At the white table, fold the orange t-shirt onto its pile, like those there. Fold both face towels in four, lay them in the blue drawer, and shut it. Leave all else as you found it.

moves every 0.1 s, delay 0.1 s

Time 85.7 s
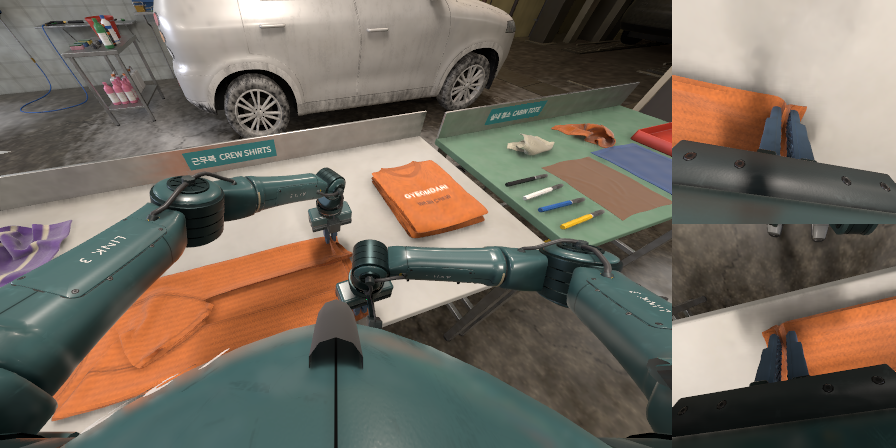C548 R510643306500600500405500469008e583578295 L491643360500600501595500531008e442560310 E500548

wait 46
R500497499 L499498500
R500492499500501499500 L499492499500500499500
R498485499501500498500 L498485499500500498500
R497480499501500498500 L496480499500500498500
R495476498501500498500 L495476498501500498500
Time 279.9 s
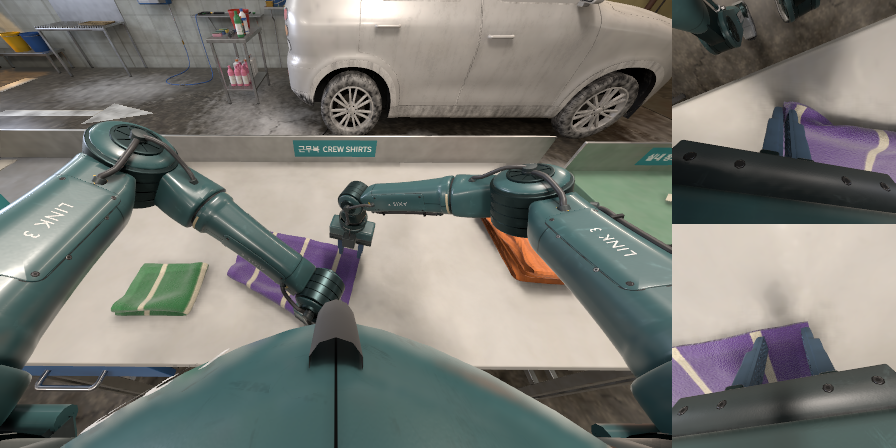C548 R506644348500600500596500473042e561555311 L489640290500600500418500557005e431543313 E500548

R500503500500500500490
hold
hold
R501503500499500500497
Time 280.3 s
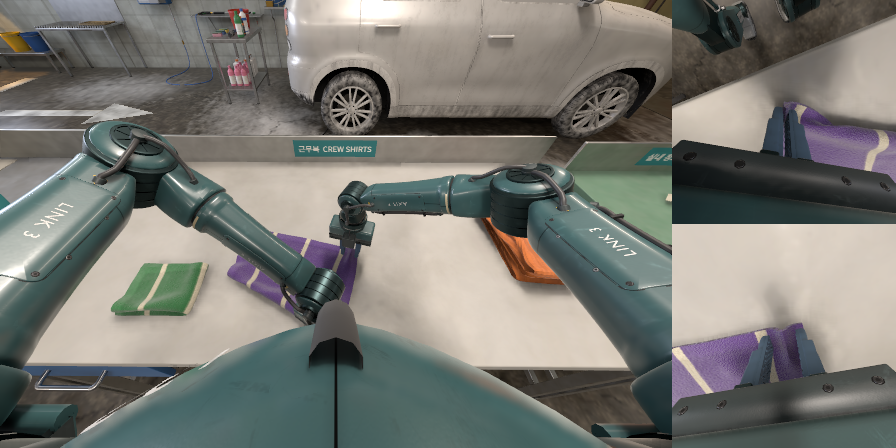C548 R506644349500600501596500473029e561555311 L489640290500600500418500557005e431543313 E500548

hold
R501503500500500500500
hold
R501503500500500500490
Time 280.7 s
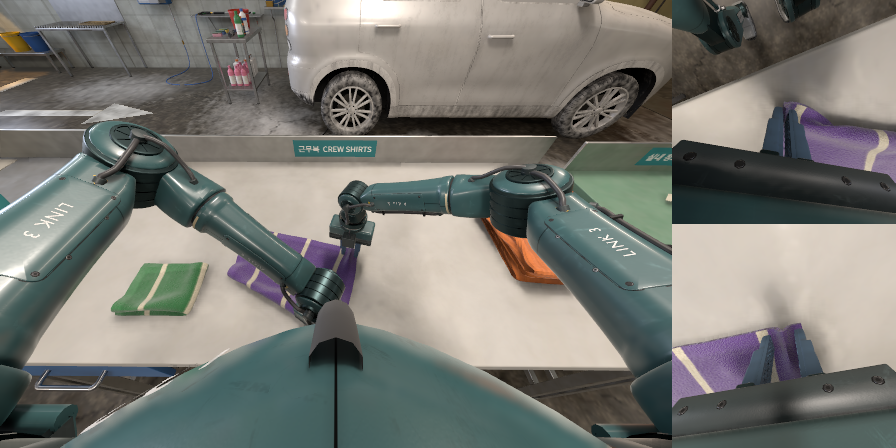C548 R506644349500600500596500473027e561556311 L489640290500600500418500557005e431543313 E500548

R501503500500500500490
R501503499500500500495
hold
hold
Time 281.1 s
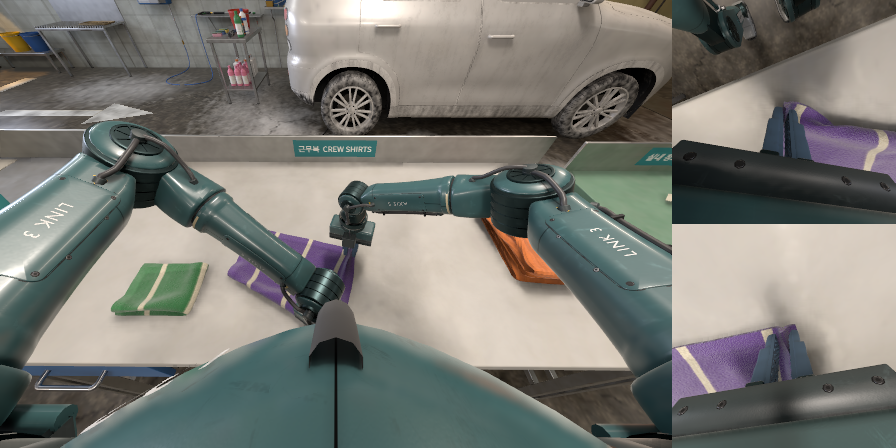C548 R506644349500600500596500473014e562556311 L489640290500600500418500557005e431543313 E500548

hold
R501503500499500499493
R501503500499500499493
R500503499500500500500
hold
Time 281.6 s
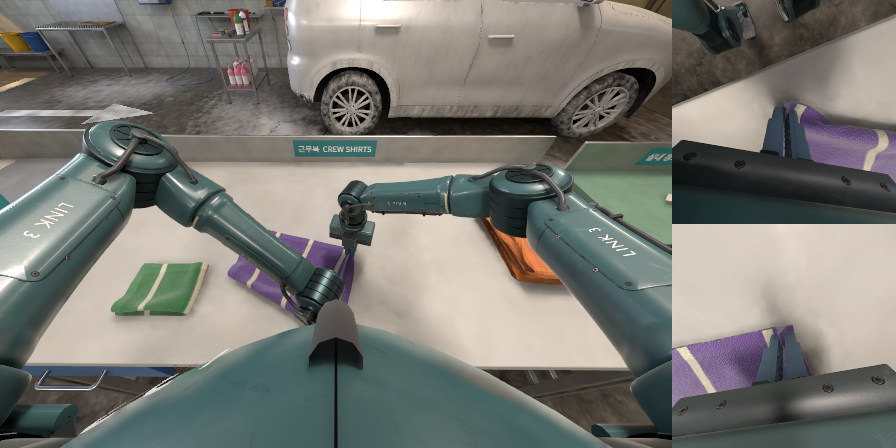C548 R506644349500600500596500473006e561556311 L489640290500600500418500557005e431543313 E500548

hold
R500503500500500500490
hold
hold
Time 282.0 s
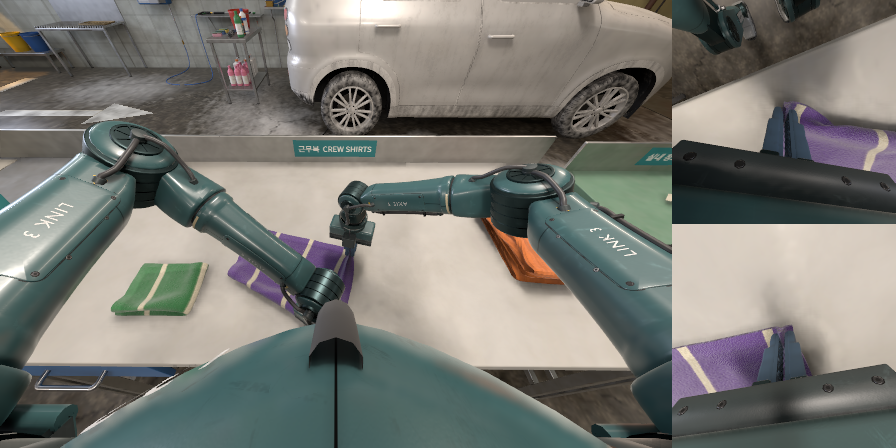C548 R506644349500600500596500473004e561555311 L489640290500600500418500557005e431543313 E500548

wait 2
R501497500 L500496501
R501490500499501500500 L500492501
R501482501500502500500 L499487502
R502477501500503500500 L498484503
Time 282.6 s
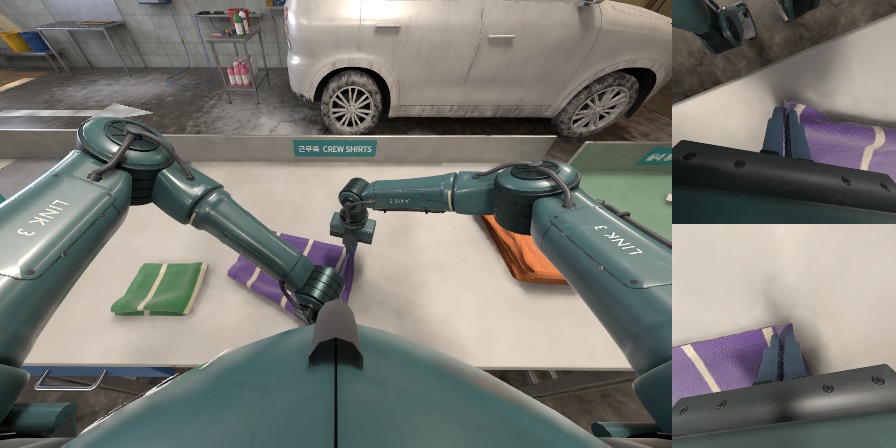C548 R506641348500600500596500472004e562554311 L489638290500600500418500557004e430542312 E500548

R503472502500503500500 L498480503
R503471502500504500500 L497477504500501501500
R503470501500506500500 L495475505501503501500
R504471500500508501500 L493474506501504501500
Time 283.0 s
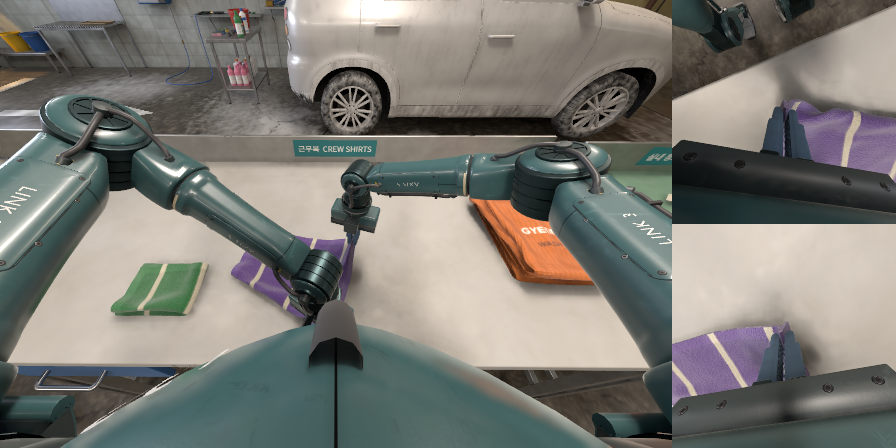C548 R507630349500600501594501467004e566548311 L488629292500600500418500557004e427536312 E500548

R504471501500508501500 L491473507500505501500e489476495
R504471501500509501500 L489472508500505501500e487474493
R504471501500509501500 L487471508501505501500
R505473500500508501500 L486471509501505502500
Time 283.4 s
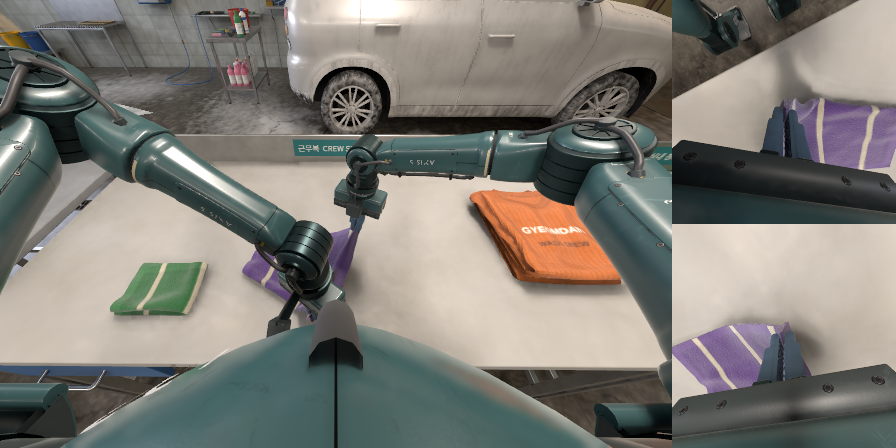C548 R509616350498600501589502455004e570541311 L484616295499600501422498563004e422525310 E500548

R505473501501508501500e507482498 L486471510501505502500
R505473501501509501500 L487472510500505501500
R505473501500509501500 L488472511500505501500
R505474500500509501500 L489473512501506502500
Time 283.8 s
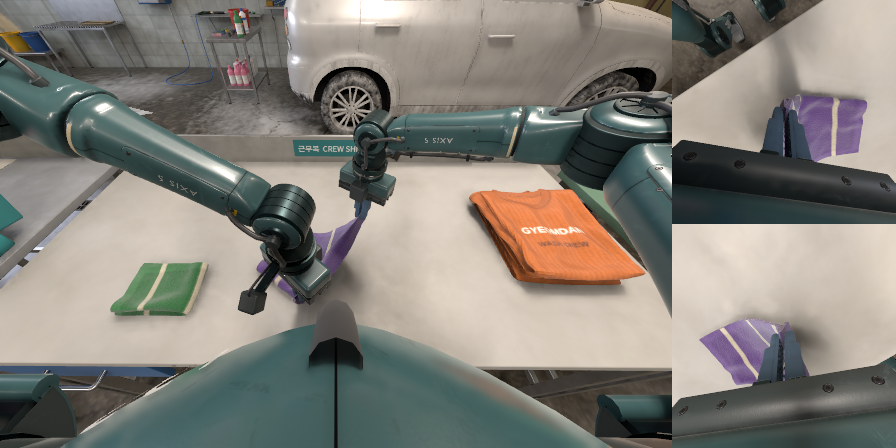C548 R511606350497600503584504446004e574534310 L478606299497600502426496568004e413516306 E500548

R507474500501509502500 L491473513502507502500
R507475500502510502500 L492474513502508502500
R507474500502511501500 L492474514502508502500
R507474500502511501500 L492475516502508501500
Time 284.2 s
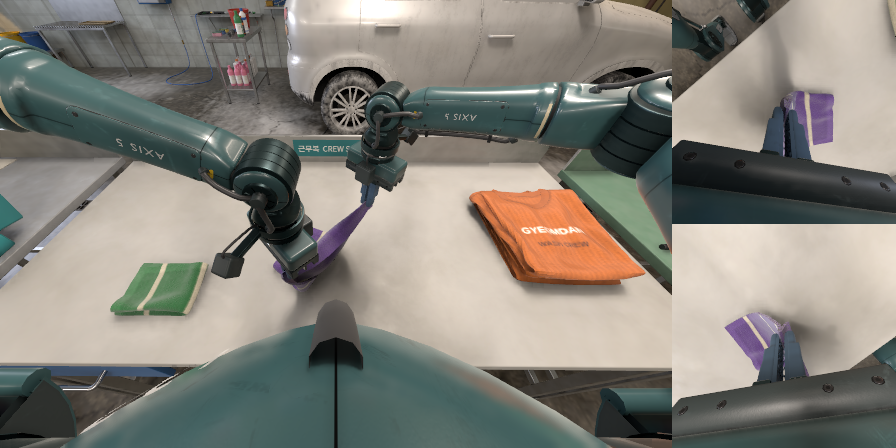C548 R514593350495600505574507433004e578528308 L474592305495600505435493576004e407510301 E500548

R508475500502511502500 L492475517502509501500
R509475500502511502500 L493474518502509502500
R510475500502511502500 L493475518502509502500
R510476500502511502500 L493476519502509502500
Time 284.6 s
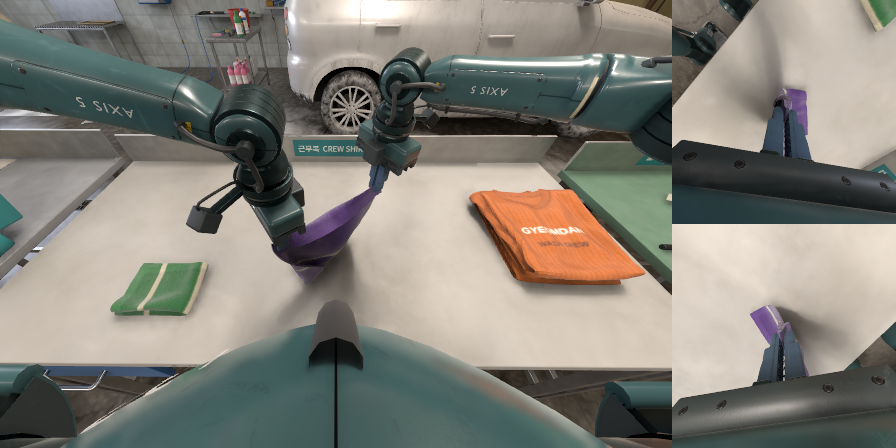C548 R518582350494599509562511422004e583523305 L471581312494599509445489583004e402507297 E500548

R509477500502511501500 L494477519502509502500e496491493
R508478500501511501500 L494477520503509501500
R508478500502512502500 L495478520503509501500
R507480500502512502500e506487492 L496480520503509502500
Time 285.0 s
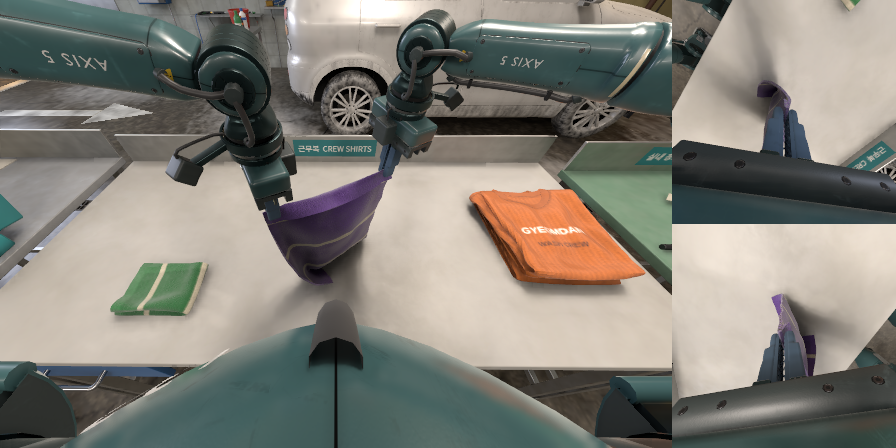C548 R521572350493599513548514414004e587518302 L468571321494599513457486589004e400503294 E500548

R506481500502511501500 L497482520503509502500
R506483500503511501500 L497483520503509501500
R505484499503511501500 L497483520503510501500
R504485499503511501500 L498484520503510501500
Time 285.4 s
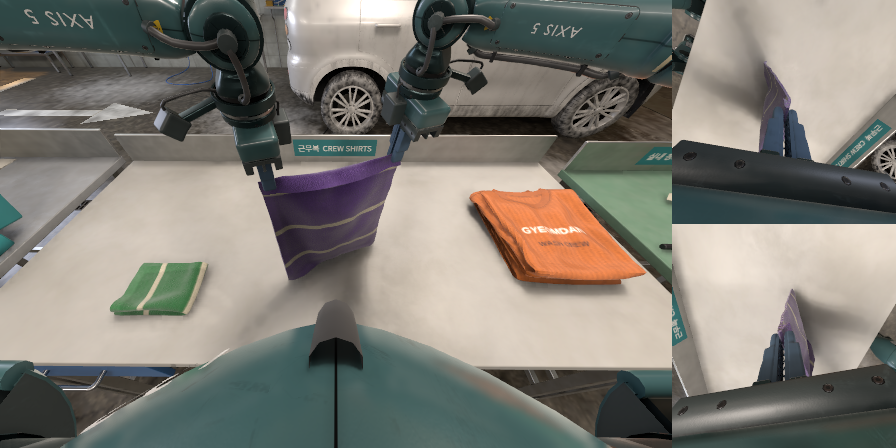C548 R524564350494598518533519407004e589513299 L466563330494598518469481593004e400502293 E500548

R504485499503510501500 L498486520504510501500
R504486499504510501500 L498487520504510501500
R504486499504511501500 L498487521504510500500
R504488498503511500500 L499487520503510500500
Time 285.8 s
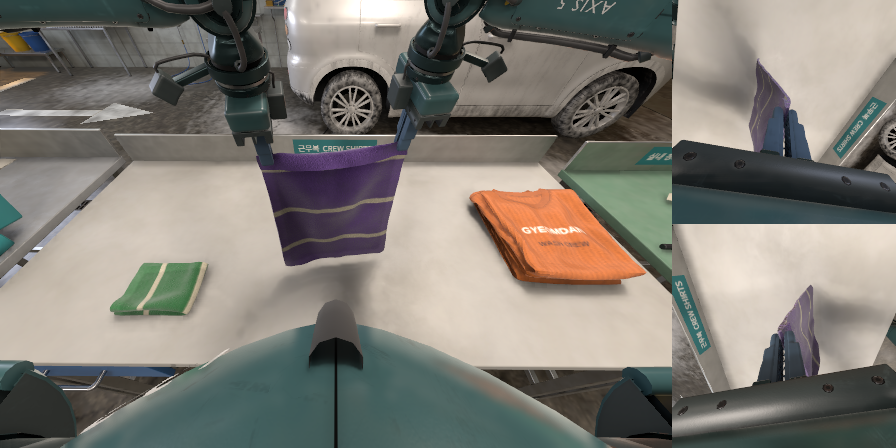C548 R526557350496597524518524405004e590510296 L466557338496597524484476596004e400502293 E500548

R503489498503510500500 L499489519503509501500e502497500
R502492498503509501500 L500492517503508501500
R502493499502508501500 L500493515503506500500
R501495499501505500500 L500495511502505500500
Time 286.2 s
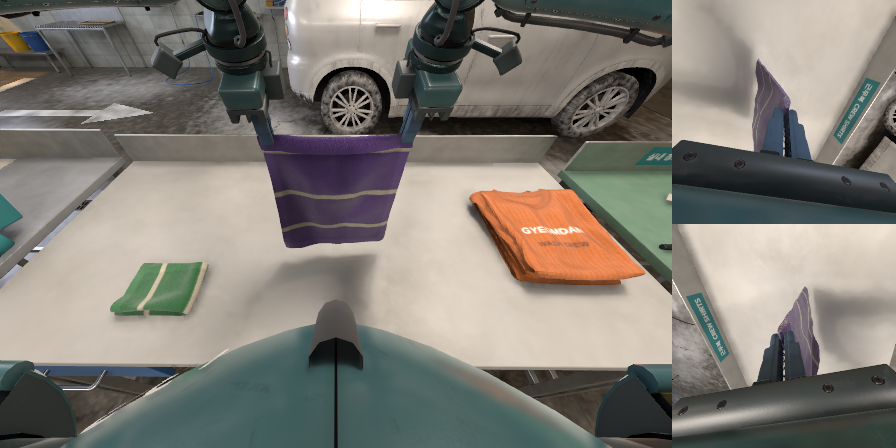C548 R527553349499596528504528404004e591507295 L465552346499596528496472596004e401502293 E500548

R500498500501503500500
R500500500
L500500500
hold
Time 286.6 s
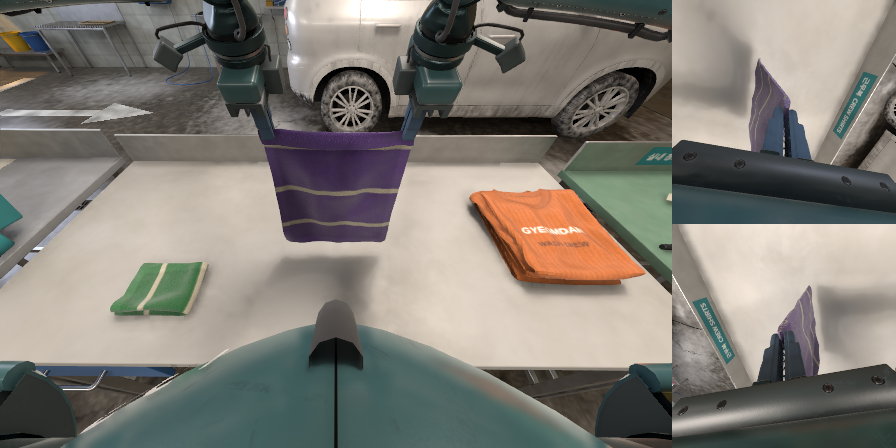C548 R527552349500596529500529404004e591506294 L465552348500596529499471596004e401502293 E500548

hold
hold
hold
hold
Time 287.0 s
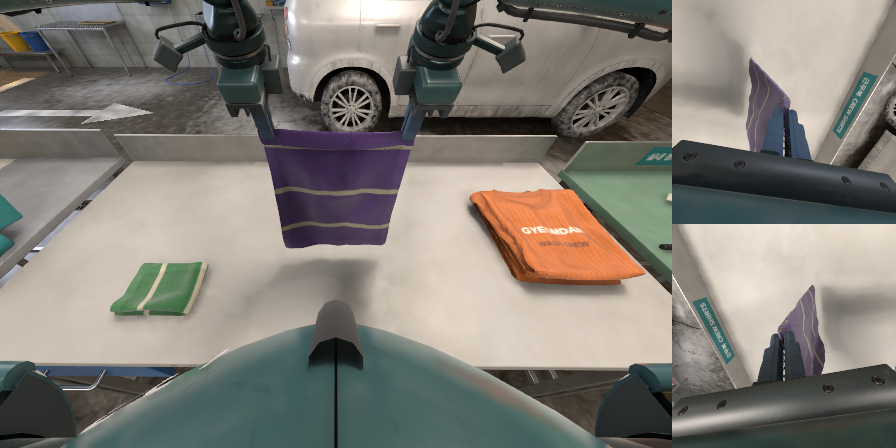C548 R527552349500596529500529404004e591506294 L465552349500596529499471596004e401502293 E500548

hold
hold
hold
hold
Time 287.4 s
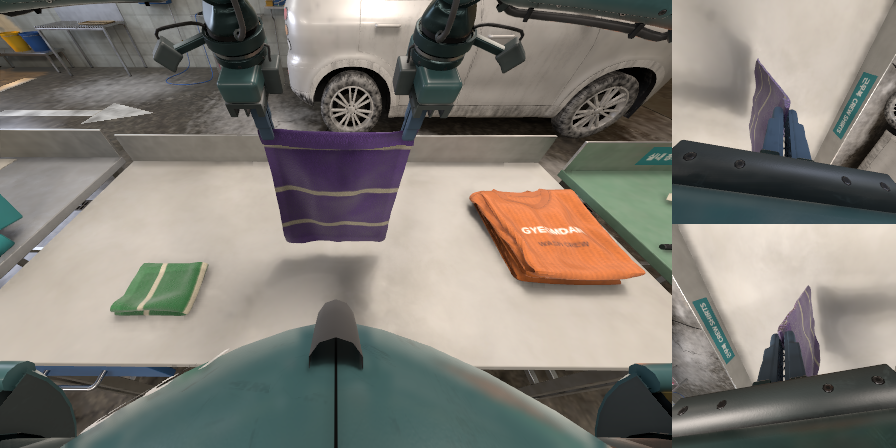C548 R527552349500596529500529404004e591506294 L465552349500596529499471596004e401502293 E500548

hold
hold
hold
hold
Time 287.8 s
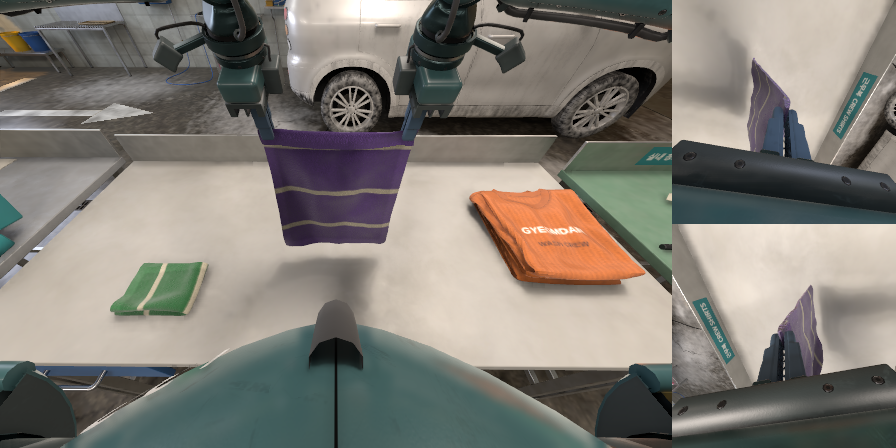C548 R527552349500596529500529404004e591506294 L465552348500596529499471596004e401502293 E500548

hold
hold
hold
hold
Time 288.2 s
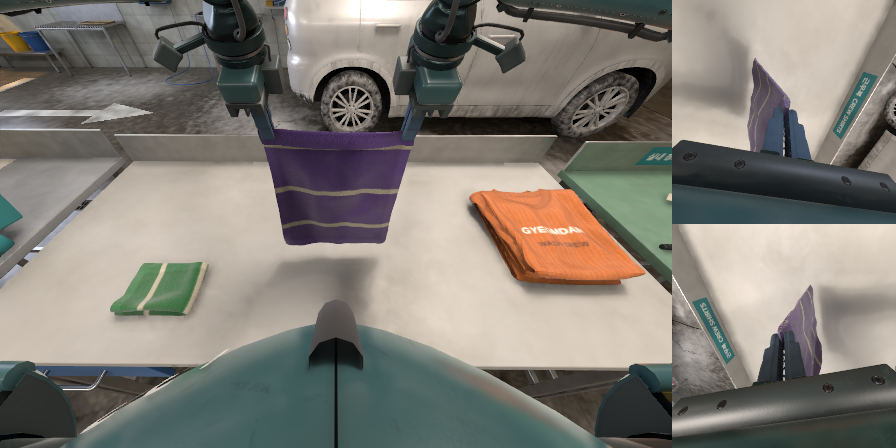C548 R527552349500596529500529404004e591506294 L465552349500596529499471596004e401502293 E500548

hold
hold
hold
hold
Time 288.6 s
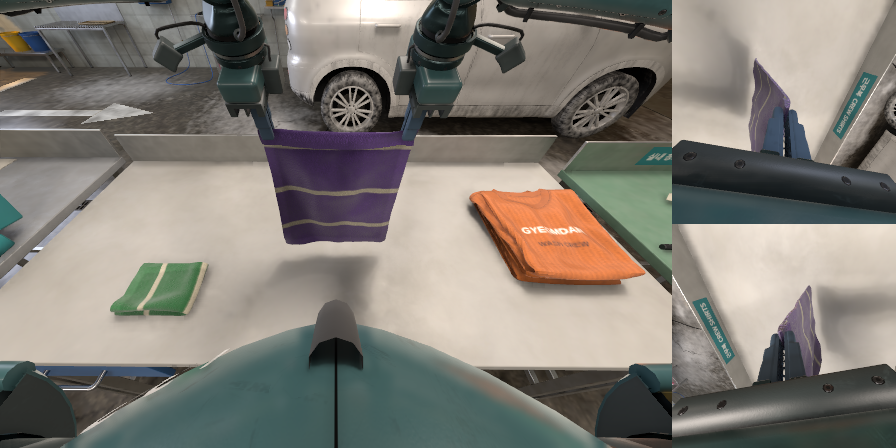C548 R527552349500596529500529404004e591506294 L465552349500596529499471596004e401502293 E500548

hold
hold
hold
hold
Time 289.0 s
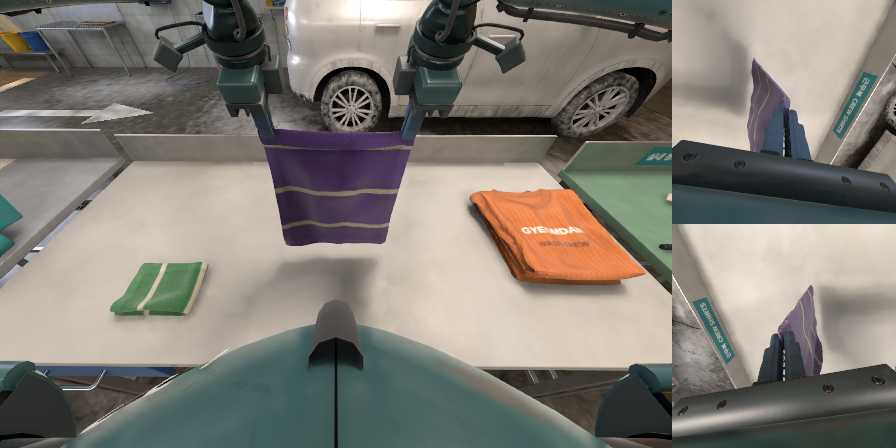C548 R527552349500596529500529404004e591506294 L465552348500596529499471596004e401502293 E500548

hold
hold
hold
hold
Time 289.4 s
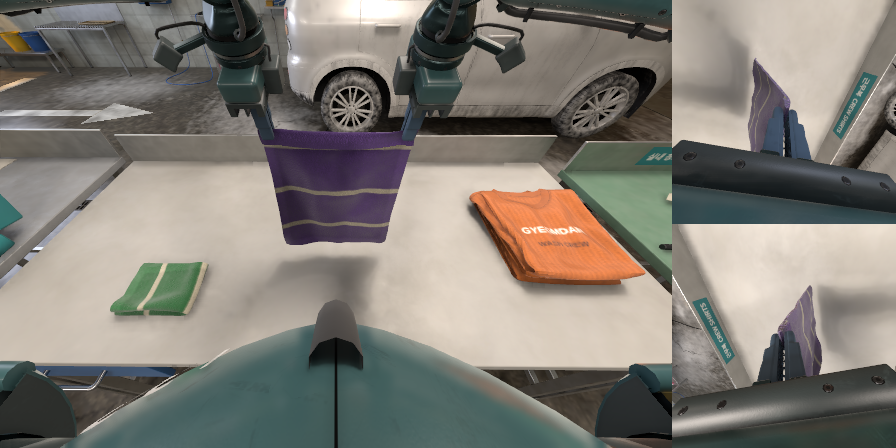C548 R527552349500596529500529404004e591506294 L465552348500596529499471596004e401502293 E500548

hold
R500501506 L500501507
R500503514 L500503514
R500506520501500500500 L500506520501500500500
R500508523 L500508523
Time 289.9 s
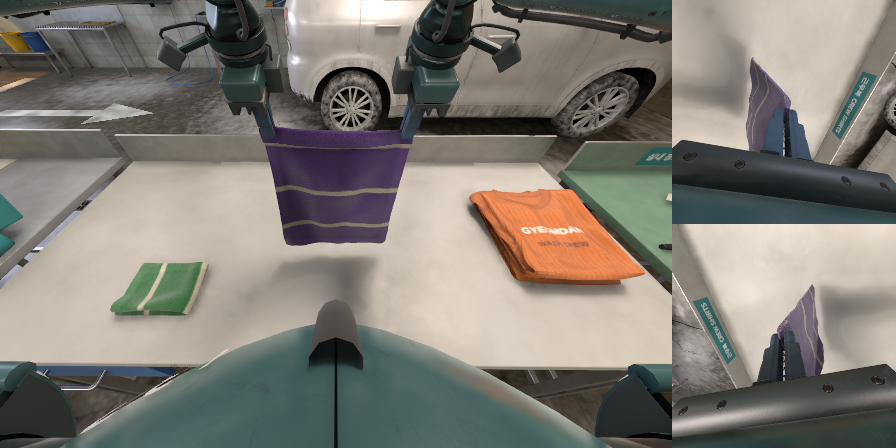C548 R527553352500596529500529404004e590507296 L465552351500596529499471596004e402503295 E500548

R499509523 L500510523
R499511521501500500500 L500512520501501500500
R499514515 L500515515
R500516510 L499516510
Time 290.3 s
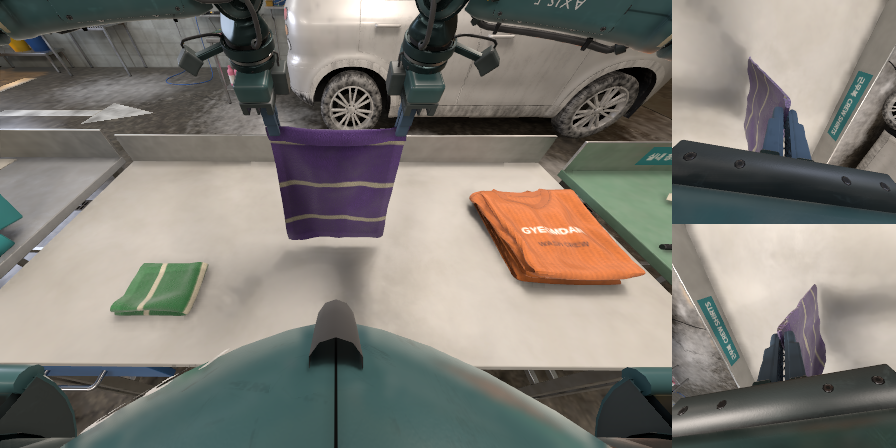C548 R527557361500595530501530405004e586510299 L465556361500595530499470595004e406506298 E500548

R500518507 L500518507501500500500
R500520505501501501500 L500519505
R500519503 L500519503
R500516500 L500516500
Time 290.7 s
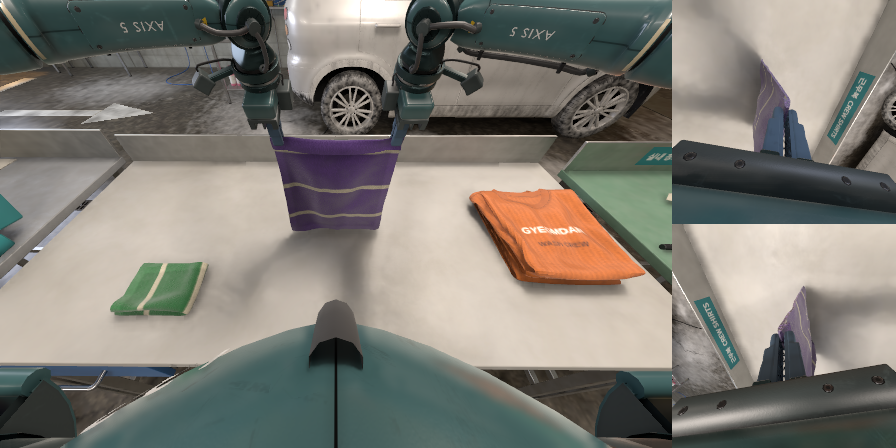C548 R527565365500595531500531405004e585514301 L465564364500595531499469595004e406510300 E500548

R500512496 L500513495
R501511491500500500500 L500511491
R501510487e506499496 L500509487e495498497
R500509484 L500508484
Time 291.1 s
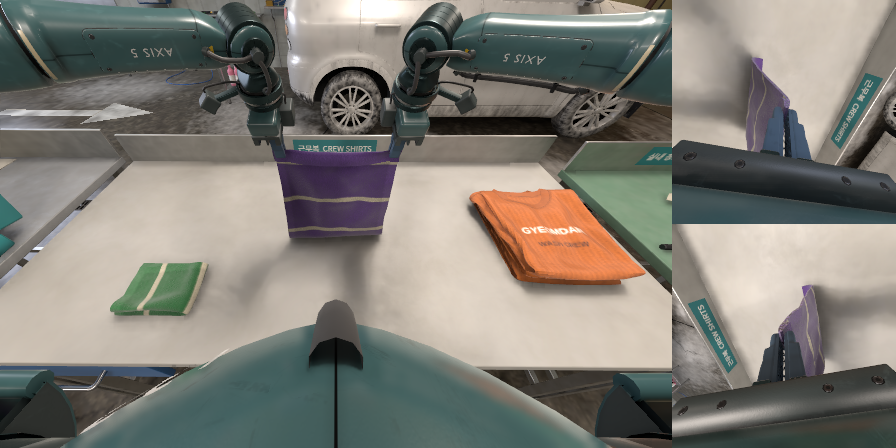C548 R527571363500595531500531405004e587516301 L465570363500595531499469595004e405512301 E500548

R500508482 L500508481
R501509481 L500509481
R501510481 L500510481
R500511481499500500500 L501511482
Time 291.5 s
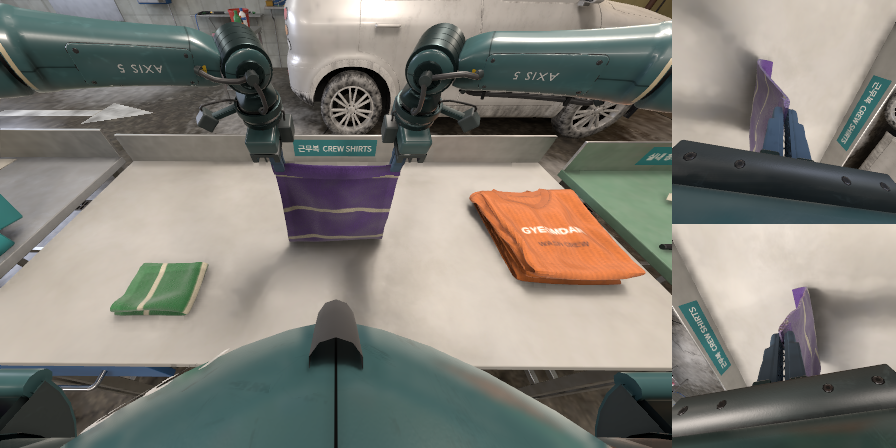C548 R527575356500595531500531405004e590516299 L465574355500595531499469595004e402512299 E500548

R500511481 L500511482499500500500
R501512481499501500500 L500513480
R501513480498501500500 L500513479499501501500
R500514479 L500513479498501501500
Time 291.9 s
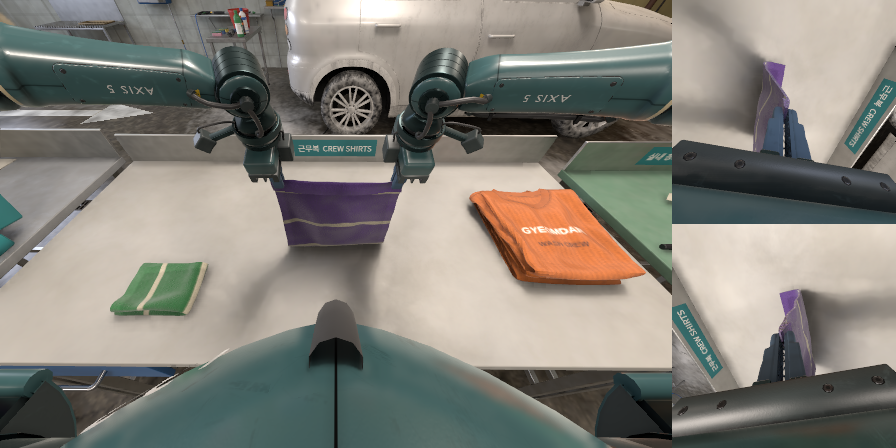C548 R527580347500595530500530405004e594517297 L465579347500595530499470595004e399513297 E500548

R500514478499500500500 L500514479
R500514478498500500500 L500514479499500500500e496500498
R501514479 L500513478499500500500
R501514479 L500513479499500500500
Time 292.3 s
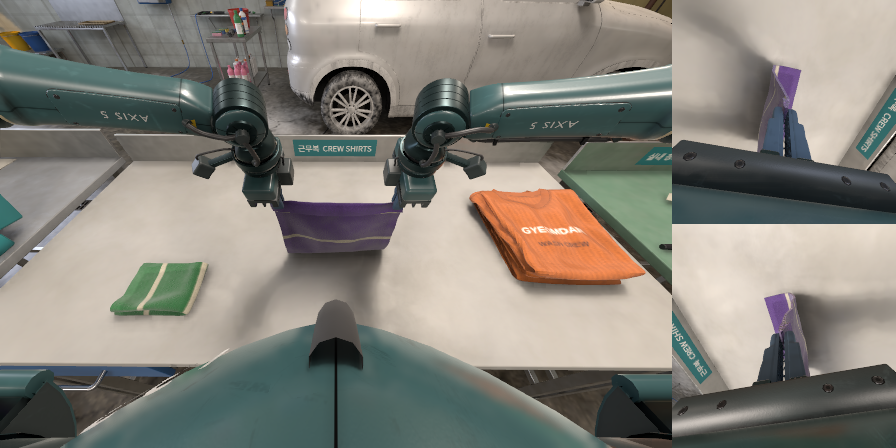C548 R527586338500596528501528404004e596519296 L465585338500596528499472596004e397514297 E500548

R500514478499500500500 L501514478498500500500
R500513479498500500500 L500514479
R501513480498500500500e501501499 L500514480498500500500
R501513480497501500500 L500513480497501500500
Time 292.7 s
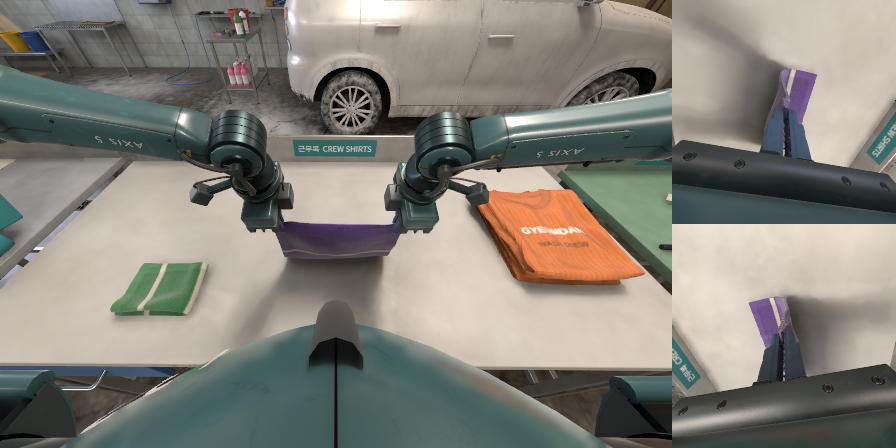C548 R527592329500596526501526404004e598522296 L466591328500596527499473596004e396516297 E500548

R500513480497501500500 L500512480497501500500
R500513480497500500500 L500513481497500500500
R500513481497500500500 L500513481497500500500
R501513481496500500500 L501513480497500500500e502503502
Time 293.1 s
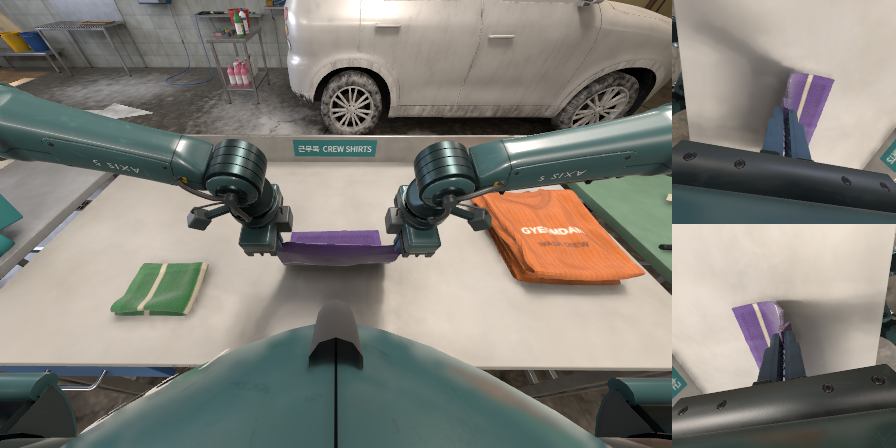C548 R527598320500597523501523403004e598523296 L466597320500597523499477597004e395518297 E500548

R501512481496500500500 L500512480497500500500e503502502
R501512481497500500500 L500512481497501500500
R500513481497500500500 L500513481496501500500
R500513481497500500500 L500513481496500500500
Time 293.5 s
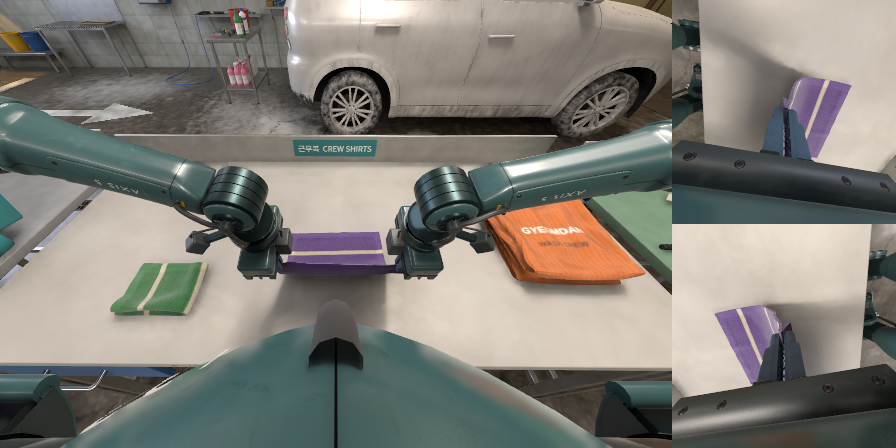C548 R527603312500598518501518402004e599526296 L466602311500598519499481598004e396520298 E500548

R500512481496501500500 L500512481497500500500
R500511481496501500500 L500512482497500500500
R500511483497500500500 L500511483497500500500
R500510485498500500500 L500510485497500500500
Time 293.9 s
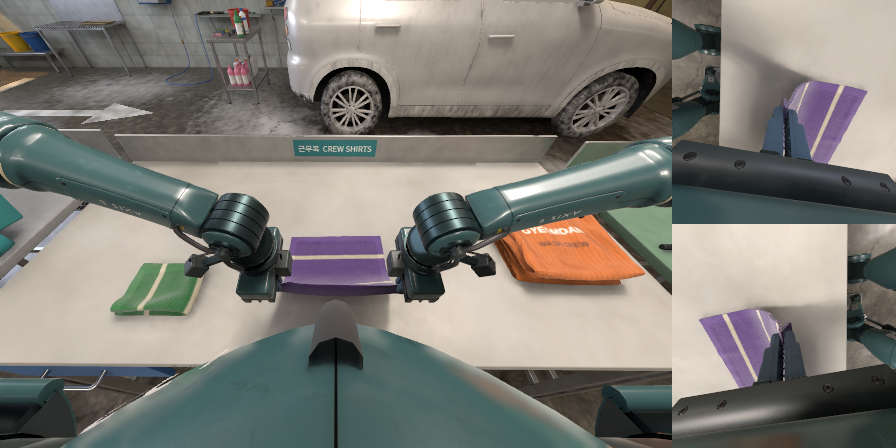C548 R527608303500599513500513401004e598530297 L466608303500599514499486599004e396523299 E500548

R500508488498500500500 L500508488497500500500
R501506491498500500500e498500501 L500506491
Re499498500 L500503495
R500501499 Le503497501
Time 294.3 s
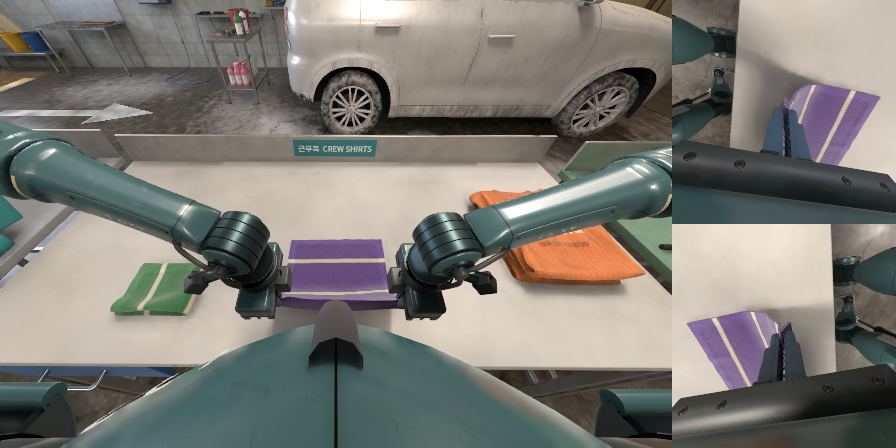C548 R527612298500599511500511401004e598531298 L466611298500599511499489599004e397526300 E500548

hold
hold
hold
hold
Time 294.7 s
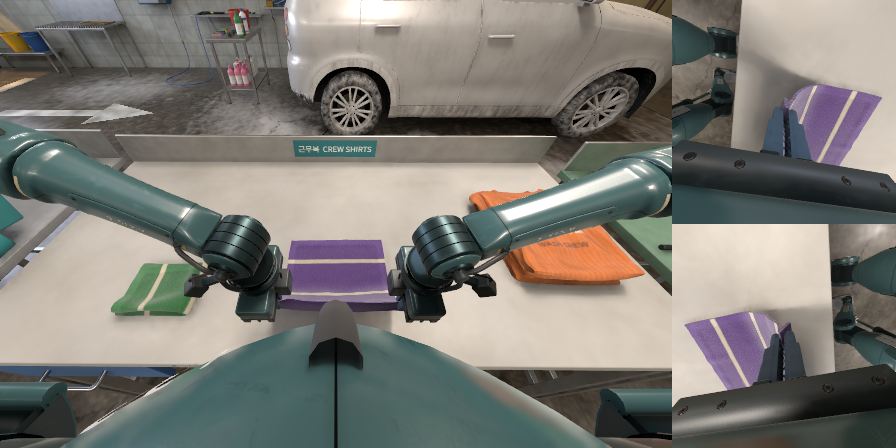C548 R527613298500599510500510401004e598531298 L466612297500599511499489599004e398526301 E500548

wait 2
R500500503498500500500 L500501503498500500500
R500502507496500500500 L500502507496500500500
R499503510494500500500 L500503510494500500500
R499504512493500500500 L499504512493500500500
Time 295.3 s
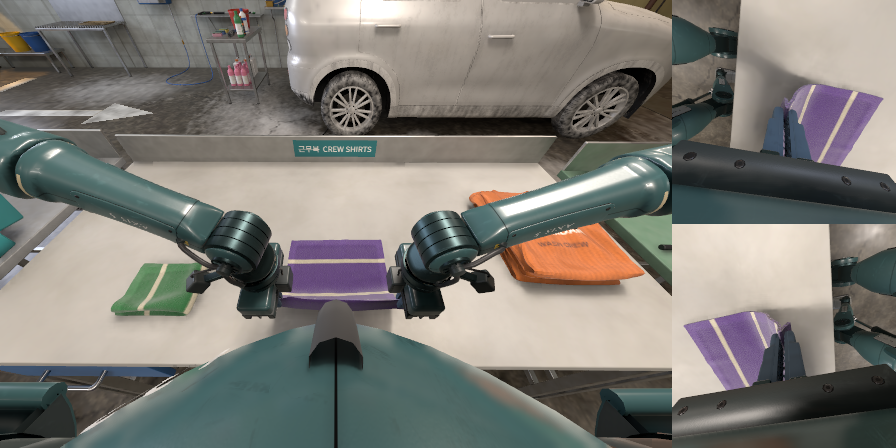C548 R527613299500600508500508400004e598531298 L466612299500600508499492600004e397526301 E500548

R499504515492500500500 L499505514492500500500
R499504516492500500500 L499505516491500500500
R500504516492500500500 L500504517491500500500
R500505517492500500500 L500504517492500500500
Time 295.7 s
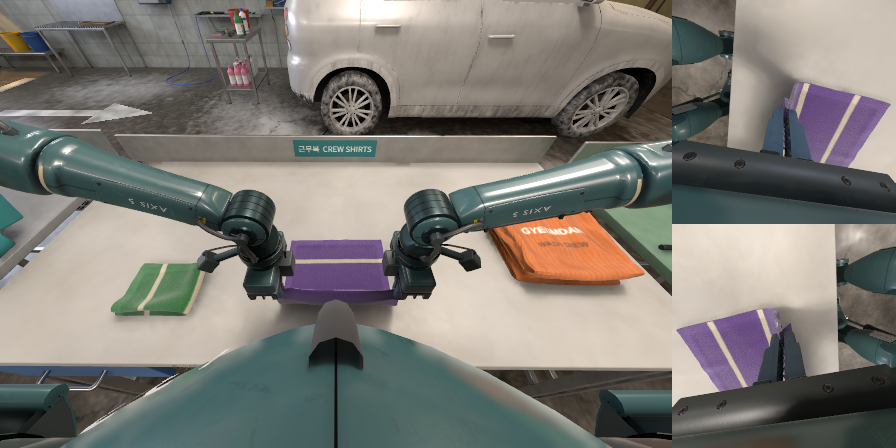C548 R527615305500600496500496400004e597532299 L465614305500600497499503600004e397528301 E500548

R499505518493500500500 L499505517493501500500
R499504518494500500500 L499505517493501500500
R499504517494500500500 L499504517494500500500
R500504517494500500500 L500504517494500500500
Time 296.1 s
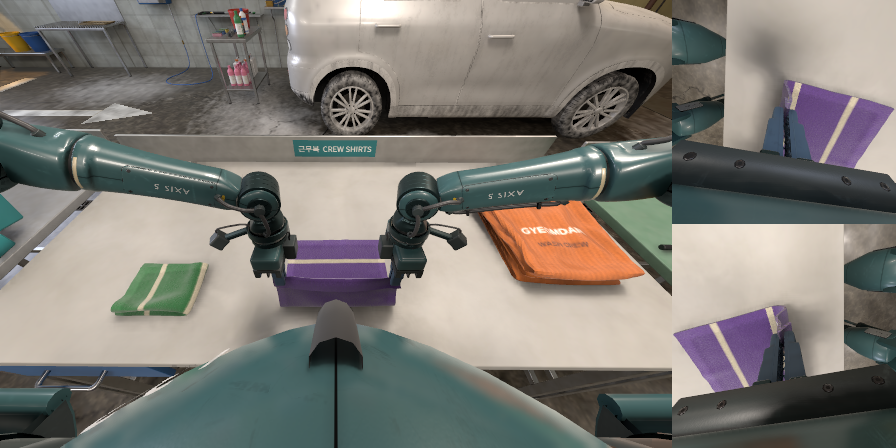C548 R527617313500599486500486401004e594535301 L465616312500599485500515599004e399531302 E500548

R500504518494500499500 L499505517494500500500
R499505518494500500500 L499505517494500500500
R499505517494500500500 L499505517494500500500
R500506517494500500500 L500506517493500500500
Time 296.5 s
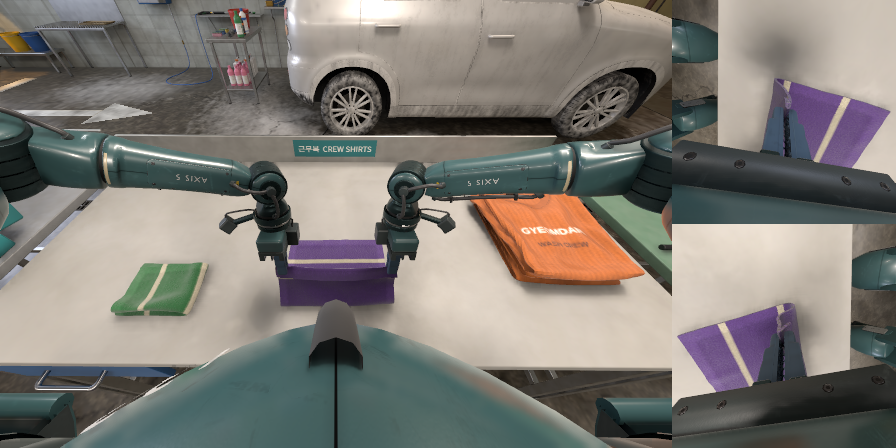C548 R527619320500597476500476403004e590538303 L465618320500597477500523597004e402534304 E500548

R500506516494500500500 L500506516494500500500
R499507516494500500500 L500507516494500500500
R499508516494500500500 L499508516494500500500
R500509516494500500500 L499509516494500500500
